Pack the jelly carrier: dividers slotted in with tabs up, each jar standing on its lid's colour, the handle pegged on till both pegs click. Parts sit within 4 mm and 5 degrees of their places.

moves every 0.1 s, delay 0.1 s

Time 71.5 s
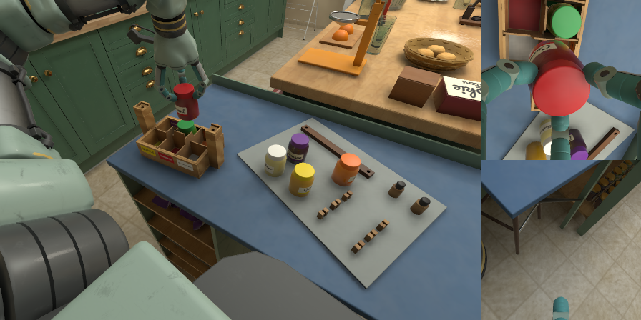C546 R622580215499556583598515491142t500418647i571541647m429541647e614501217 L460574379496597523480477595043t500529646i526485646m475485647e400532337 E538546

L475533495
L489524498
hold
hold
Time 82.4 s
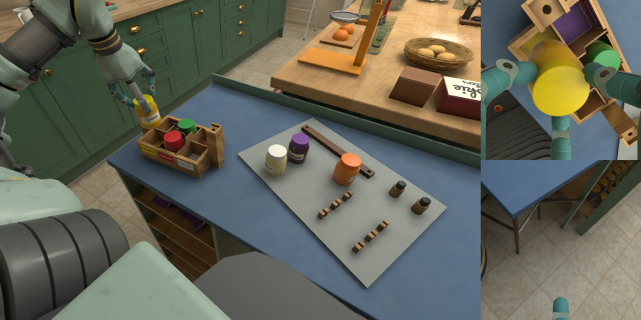C546 R622580215499556583598515491142t500418647i571541647m429541647e614501218 L434586385512597519550477583043t500529646i527484646m475485647e385556325 E538546

hold
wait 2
L500498499
L501499499
L502508498498499501500
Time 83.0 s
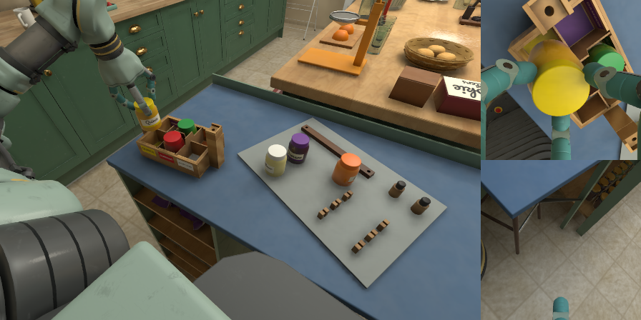C546 R622580215499556583598515491142t500418647i571541647m429541647e614501218 L434586385512597520550477583043t500529646i527484646m475485647e384556325 E538546

L503518498496500501500
L502527498
L501531498
L500533498
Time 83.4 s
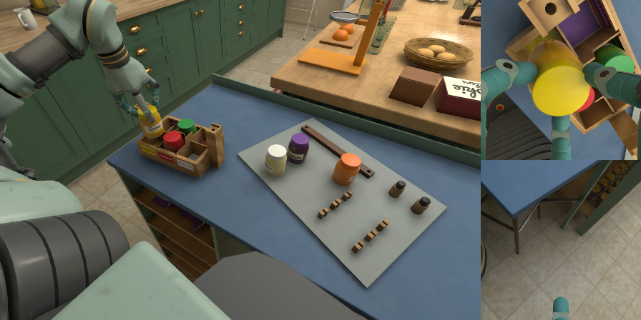C546 R622580215499556583598515491142t500418647i571541647m429541647e614501218 L434594385511598516550481584043t500529646i527484646m475485647e384557324 E538546

L500534498
L500533498
L500528499
L500517498
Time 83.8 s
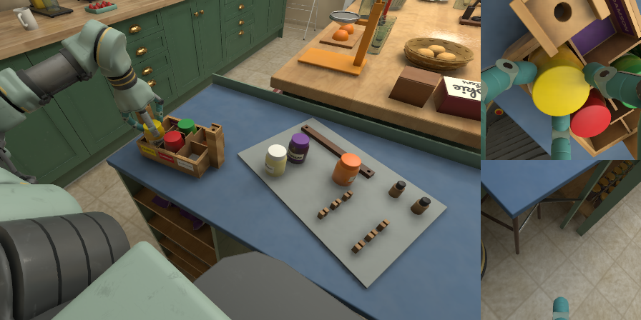C546 R622580215499556583598515491142t500418647i571541647m429541647e614501218 L434605385511598516550480584043t500529646i527484646m475485647e383559323 E538546

Le499495500
L500499498
hold
hold
